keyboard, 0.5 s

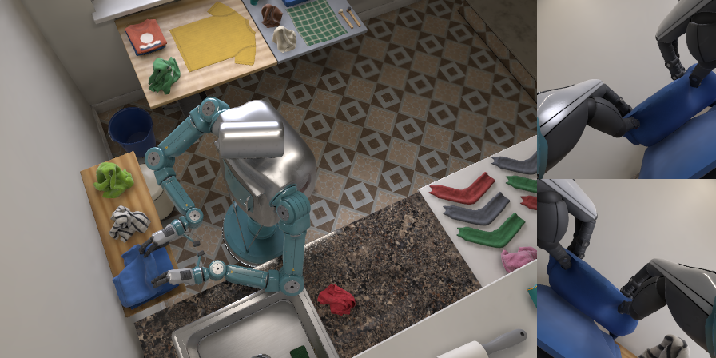R -415 1509 349, -72 46 -53, -39 -89 -25, 3, tips 7 30 124, 21 45 124, 4 51 127. L -363 1509 241, -86 45 -24, 43 89 15, 0, tips 20 -34 124, 22 -52 126, 4 -47 125. Base. Camera 2539, 3 92 40, 100 -3 0

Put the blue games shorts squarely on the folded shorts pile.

R> d20 f17 w10 k1 j2 x3 L> d20 f17 w10 k1 j1 x1
